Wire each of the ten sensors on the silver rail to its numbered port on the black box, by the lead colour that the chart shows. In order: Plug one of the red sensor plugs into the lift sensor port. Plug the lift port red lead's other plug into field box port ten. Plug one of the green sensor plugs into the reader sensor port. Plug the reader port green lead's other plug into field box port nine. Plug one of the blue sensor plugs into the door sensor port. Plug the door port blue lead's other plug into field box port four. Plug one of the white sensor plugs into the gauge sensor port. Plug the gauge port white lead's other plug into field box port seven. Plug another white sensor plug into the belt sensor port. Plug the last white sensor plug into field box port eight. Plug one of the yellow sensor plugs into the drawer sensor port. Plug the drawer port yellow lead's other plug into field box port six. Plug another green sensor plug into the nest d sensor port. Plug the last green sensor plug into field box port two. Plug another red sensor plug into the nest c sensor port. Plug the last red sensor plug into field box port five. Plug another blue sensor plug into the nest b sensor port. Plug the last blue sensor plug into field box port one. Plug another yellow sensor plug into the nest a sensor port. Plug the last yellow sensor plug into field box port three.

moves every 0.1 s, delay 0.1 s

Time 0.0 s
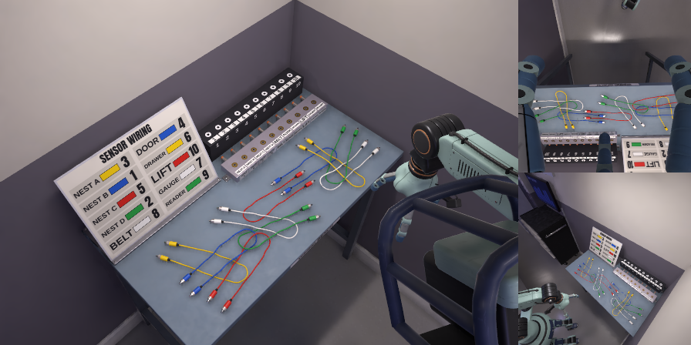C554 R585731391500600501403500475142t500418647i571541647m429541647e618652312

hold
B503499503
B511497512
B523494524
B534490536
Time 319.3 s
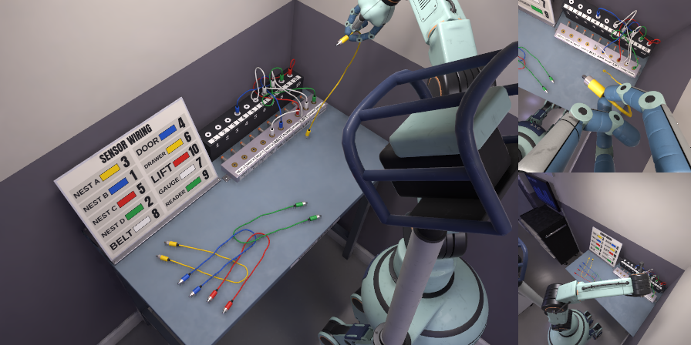C554 R561692505457588520566515573015t500529601i509503644m493504644e595656407

R504474494513486494500
R504493494513487494500
R503510495513487493500
R501529495513487493500
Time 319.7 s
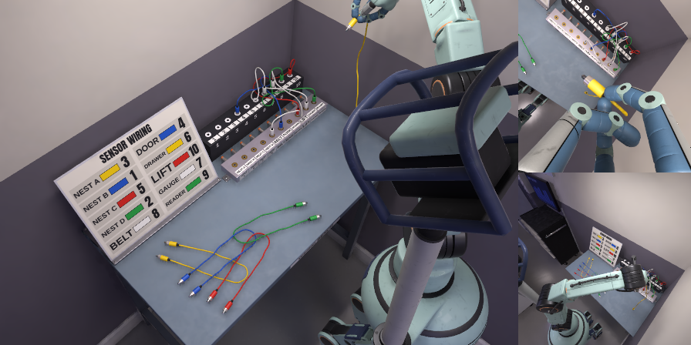C554 R563680503460587528553496585015t500529601i509503644m493504644e596654402

R499544497513487493500
R496554500513487493500
R494560502514487493500
R490561505514487493500
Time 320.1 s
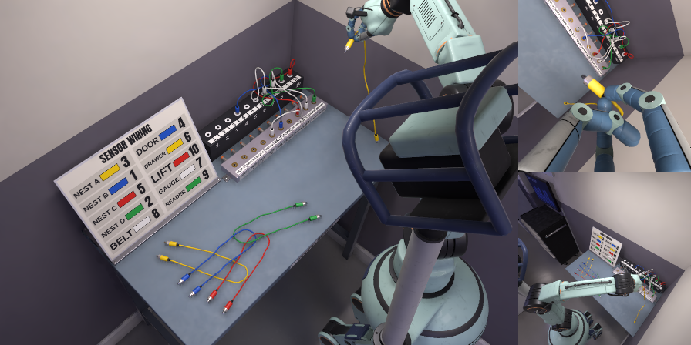C554 R563695501463585538533474591015t500528601i509503644m493504644e596652391

R487561508513487493500
R483559513513487493500
R480556516514487493500
R477554518514487493500
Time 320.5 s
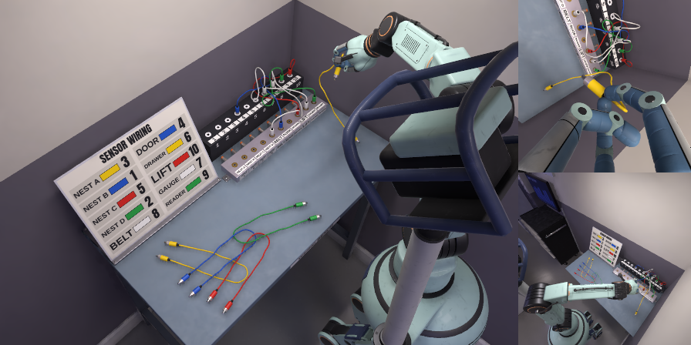C554 R559721505463580547511453588015t500529601i509503644m493504644e596653392

R474552520513487494500
R473549521512489495500
R474547521511491495500
R477546520509492496500
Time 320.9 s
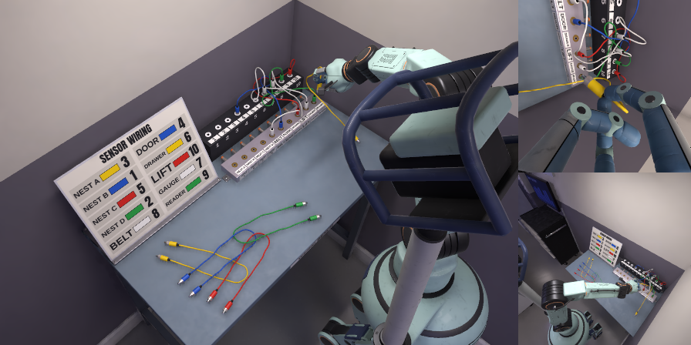C554 R547747514460573556487435575015t500529601i509503644m493504644e591656407

R478545519507494497500
R479546518506494498500
R480547517506494498500
R482545516507494498500
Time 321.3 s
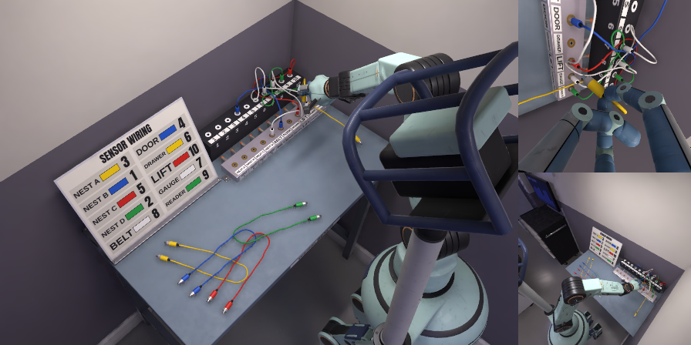C554 R538765521459570559476429567015t500529601i509503644m493504644e583665424

R485541514508494498500
R488535512507495498500
R490529510505496498500
R493521507504497499500
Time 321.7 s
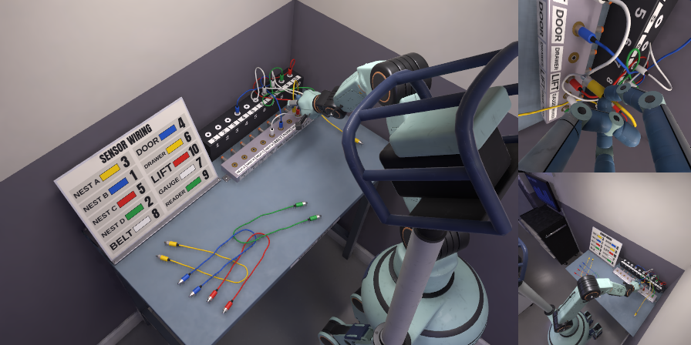C554 R530786527456565561467425556015t500529601i509503644m493504644e577677438

R496512504
R498506502
hold
hold
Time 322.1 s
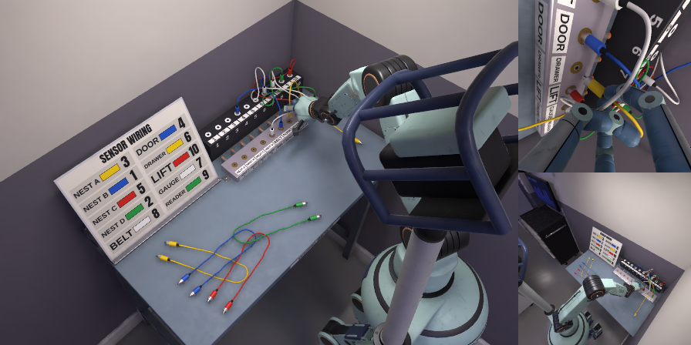C554 R528792529455564562464423553014t500528601i509503644m493504644e574682442

hold
R501504500501500503500
R501508501501500506500
R502509501501500506500
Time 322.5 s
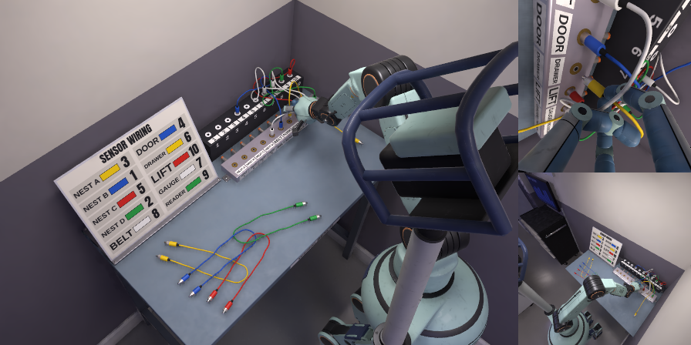C554 R528793529453563563466422552015t500529601i509503644m493504644e574682443

R502507500501500504500
R501504500501500502500
R500501500
hold
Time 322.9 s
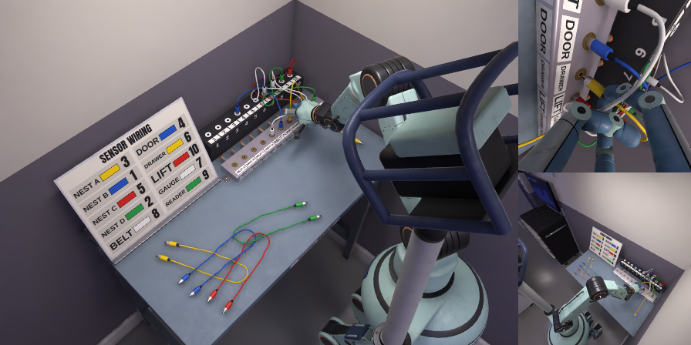C554 R529796529450559563471419551015t500529601i509503644m493504644e574685446

hold
hold
R500502500501500501500
R500504500
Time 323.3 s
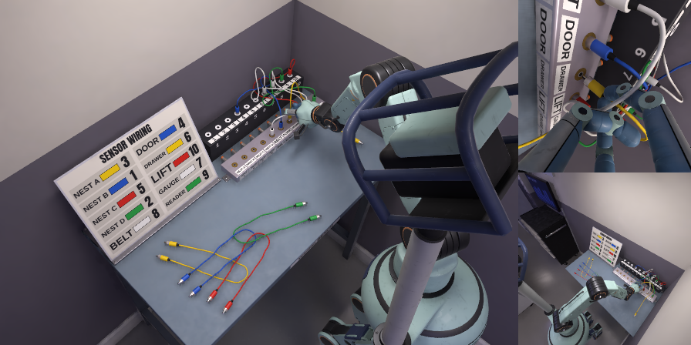C554 R529796529450558564471419551015t500529601i509503644m493504644e574685446

R499505500501500501500
R499505500
R500505499
R501505499t500500501m514496492
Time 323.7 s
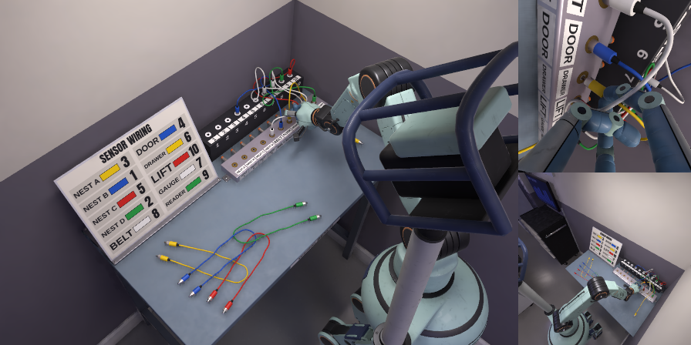C554 R528797529449557564472418550014t500529601i508503644m494505644e574687447

R501508499i487496493
R501510499
R501512499t500499499m513494491
R501513499t500499498i486493491m513491491
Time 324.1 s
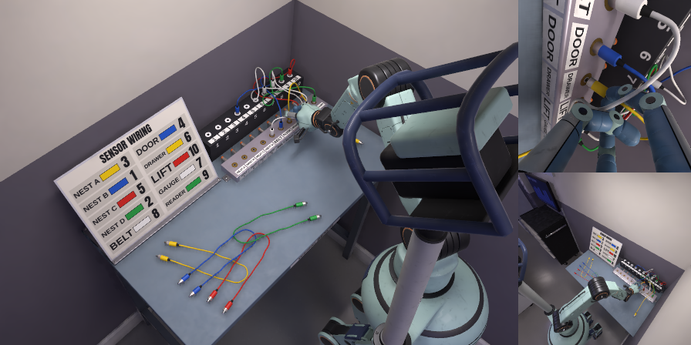C554 R529799529448556565473417549017t500529602i508507645m495509645e574688448

R501515499i486490491m512489491
R501517499
R501518498
R501519498
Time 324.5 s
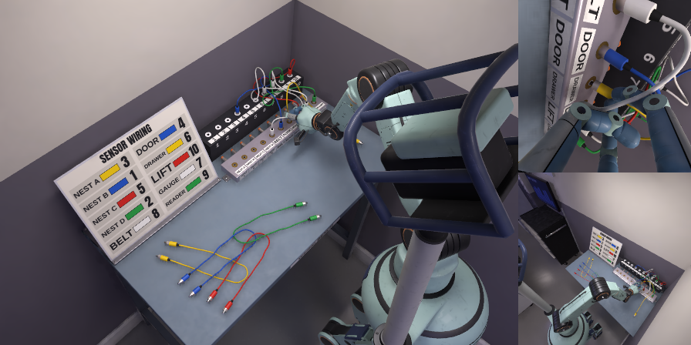C554 R529801529448555565473417548024t500528600i510513647m494514645e573690449

R501518499
R501515500t500501502
R500510501
R499504502
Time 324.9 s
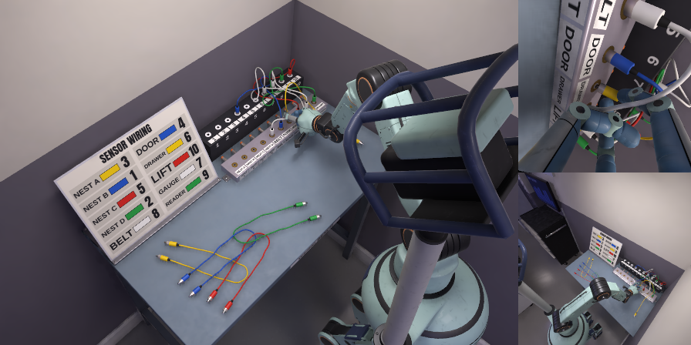C554 R529803528448555565473417549020t500528601i509517646m496504643e573691450

R497491504t500500501i489489493
R498485502
R499488501
R499494501t500500499
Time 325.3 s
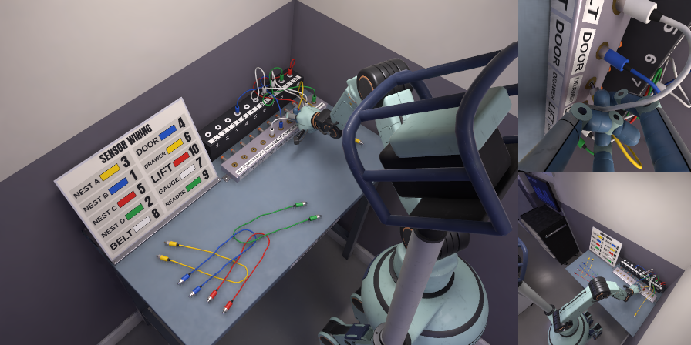C554 R529800529449557564472418550012t500528602i501505642m506493634e573689449

R500498501t500499498
hold
hold
hold
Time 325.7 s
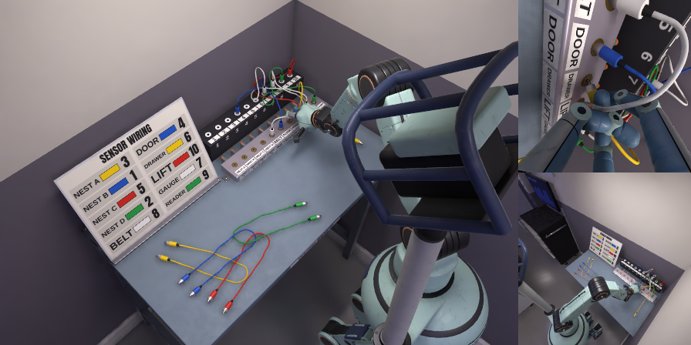C554 R529799529449557564472418550012t500528600i500505642m506493634e574688448

Rt500501501
hold
Rt500501502
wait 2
Rt500499499
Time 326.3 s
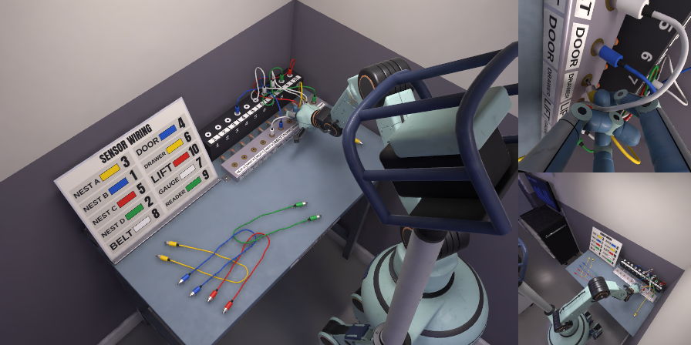C554 R529799529449557564472418550012t500529602i500505642m506493634e574688448

Rt500499498
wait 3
Rt500500501
hold
Rt500501502
hold
hold
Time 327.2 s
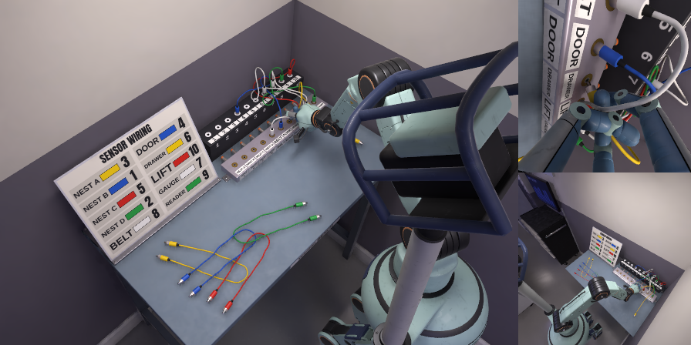C554 R529799529449557564472418550012t500528602i500505642m506493634e574688448

Rt500500498
Rt500499498
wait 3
Rt500500501
hold
Rt500501502
hold
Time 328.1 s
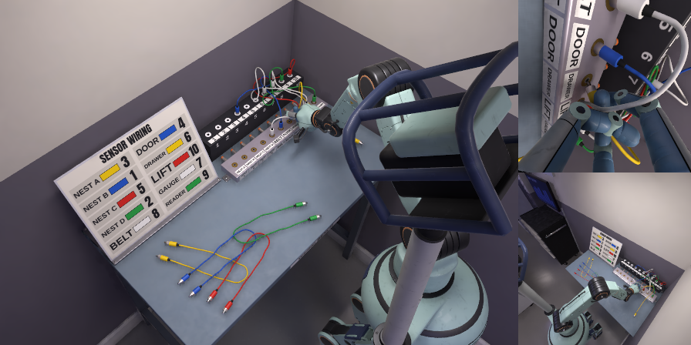C554 R529799529449557564472418550012t500528601i500505642m506493634e574688448

Rt500500501
Rt500499498
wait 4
Rt500500501
hold
Rt500501502
hold
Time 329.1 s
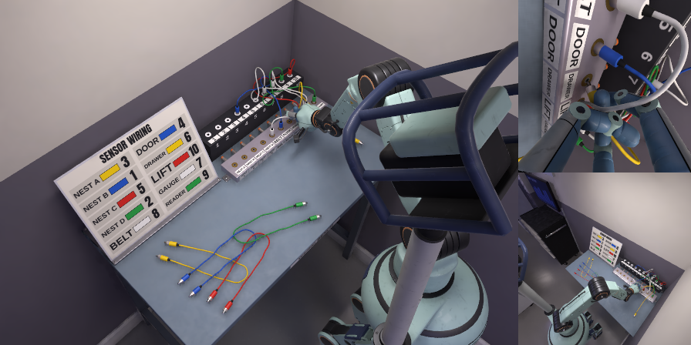C554 R529799529449557564472418550012t500528601i500505642m506493634e574688448

hold
Rt500500498
Rt500499498
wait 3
Rt500500501
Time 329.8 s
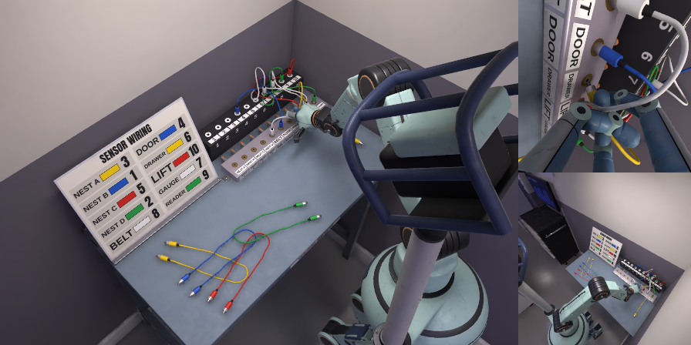C554 R529799529449557564472418550012t500528601i500505642m506493634e574688448

hold
Rt500501502
hold
hold
Rt500500498
Rt500499498
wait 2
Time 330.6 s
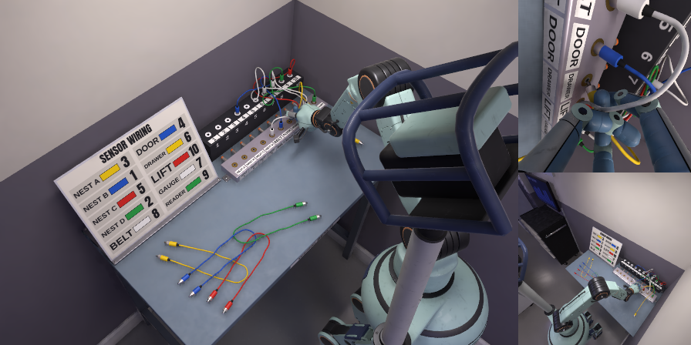C554 R529799529449557564472418550012t500528601i500505642m506493634e574688448

hold
Rt500500501
hold
Rt500501502
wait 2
Rt500500498
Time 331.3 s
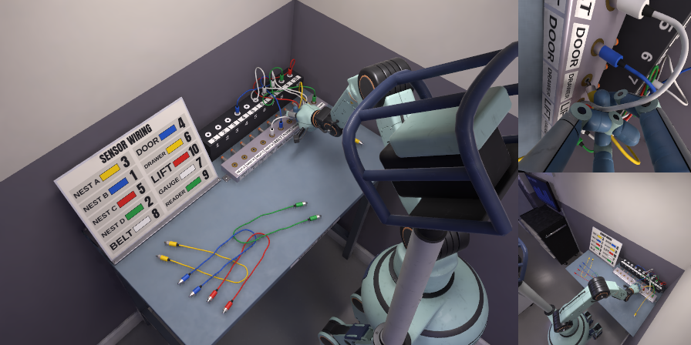C554 R529799529449557564472418550012t500528602i500505642m506493634e574688448

Rt500499498
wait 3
Rt500500501
hold
Rt500501502
hold
hold
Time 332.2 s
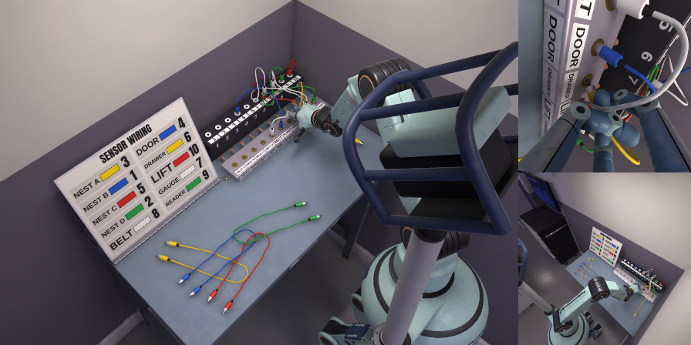C554 R529799529449557564472418550012t500528602i500505642m506493634e574688448

Rt500500498
Rt500499498
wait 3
Rt500500501
hold
Rt500501502
hold
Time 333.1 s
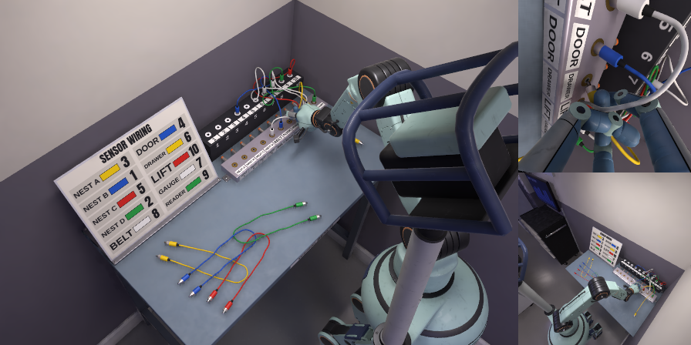C554 R529799529449557564472418550012t500528601i500505642m506493634e574688448

Rt500500501
Rt500499498
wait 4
Rt500500501
hold
Rt500501502
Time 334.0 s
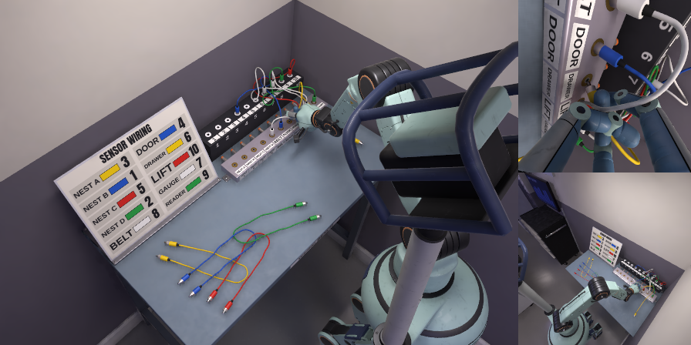C554 R529799529449557564472418550012t500528600i500505642m506493634e574688448

hold
hold
Rt500500498
Rt500499498
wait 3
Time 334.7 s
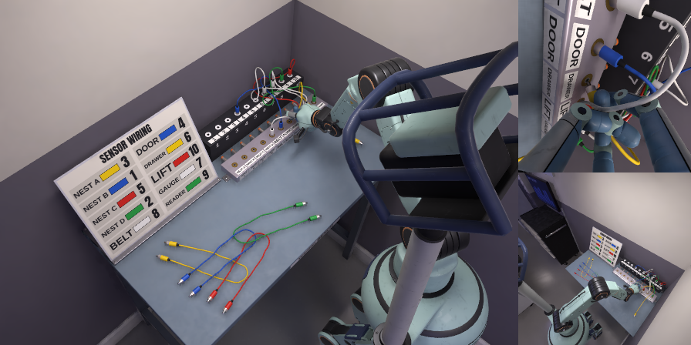C554 R529799529449557564472418550012t500528600i500505642m506493634e574688448

Rt500500501
hold
Rt500501502
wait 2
Rt500500498
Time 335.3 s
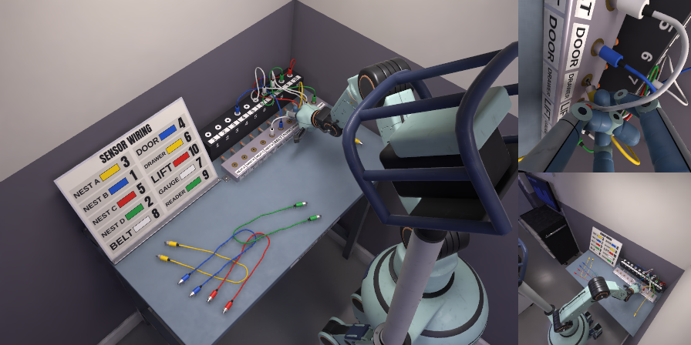C554 R529799529449557564472418550012t500529601i500505642m506493634e574688448

Rt500499498
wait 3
Rt500500501
hold
Rt500501502
hold
hold
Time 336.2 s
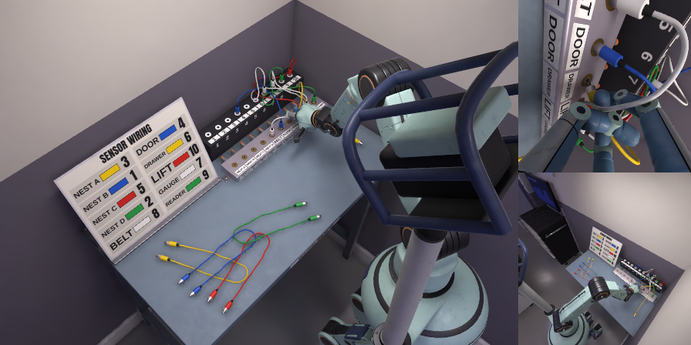C554 R529799529449557564472418550012t500528602i500505642m506493634e574688448

Rt500500498
Rt500499498
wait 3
Rt500500501
hold
Rt500501502
hold
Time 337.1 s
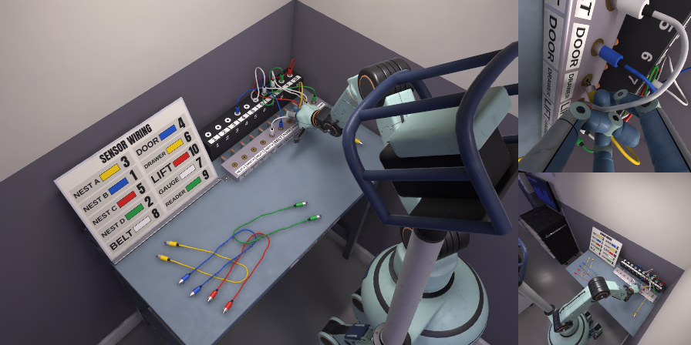C554 R529799529449557564472418550012t500528601i500505642m506493634e574688448

hold
R501499498t500500498
R502498497t500499498
R502496496
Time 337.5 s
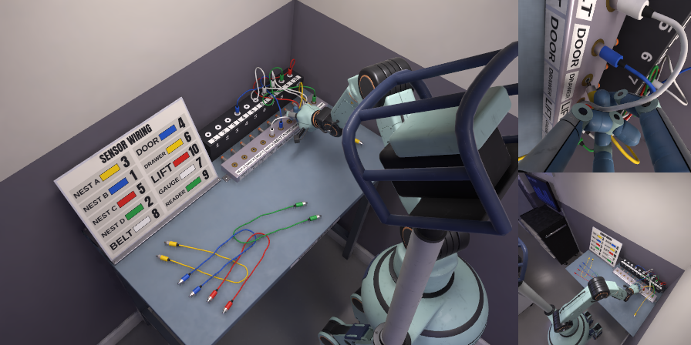C554 R529799529449557564472418550013t500529602i500505642m506493634e574688448

R503495494
R504495492
R505494492t500500501
R504494493
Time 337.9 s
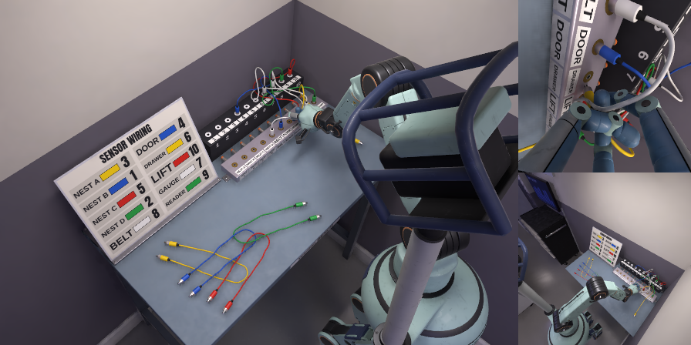C554 R530797526449557564472418550012t500528601i500505642m506493634e575685446

R502497496t500501502
hold
R500500500
Rt500500498
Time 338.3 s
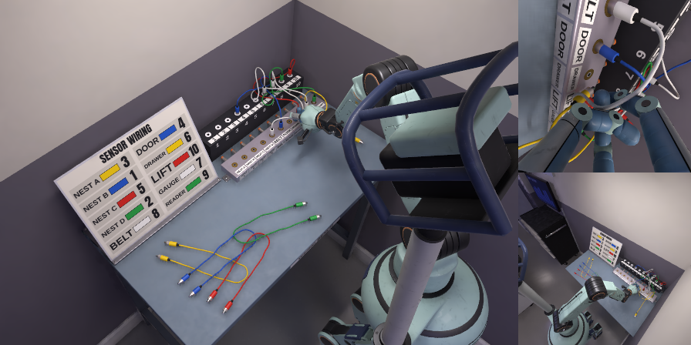C554 R531795524449557564472418550012t500529603i500505642m506493634e575683444

Rt500499498
hold
R501498498
R502498498
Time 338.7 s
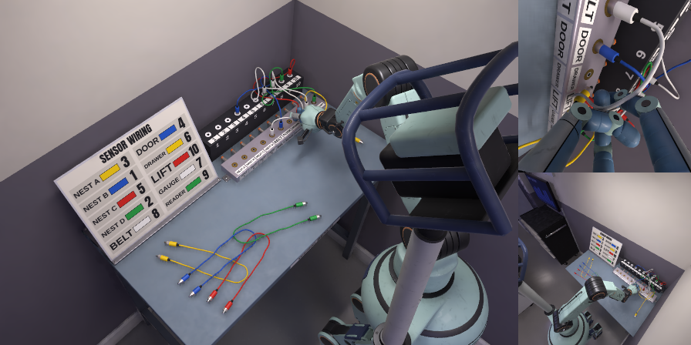C554 R531795524449557564472418550012t500528601i500505642m506493634e575683444

R501498499t500500501
hold
R500500500t500501502
hold
